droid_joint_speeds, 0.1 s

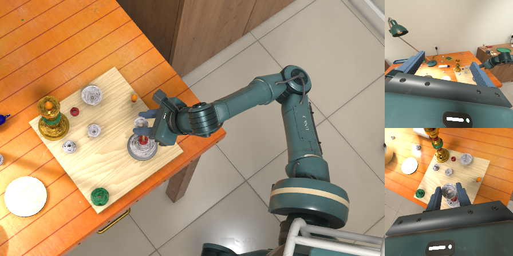R joints 44 75 -27 127 -120 83 48, 473 -353 180, 67 -7 -74, -10 -99 0, 35. L joints 82 36 -24 120 -109 71 11, 435 83 494, 66 -74 -7, -73 -62 -29, 110. Torso joints 253. Base. Camera 410 213 1687, -4 -36 -93, -97 -19 12

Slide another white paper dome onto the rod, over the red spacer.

[-0.13, 0.15, 0.03, 0.12, 0.02, -0.12, 0.10, 0.71, 0.00, 0.00, 0.00, 0.00, 0.00, 0.00, 0.00, 0.00, 0.000, 0.000, 0.000, 0.00]
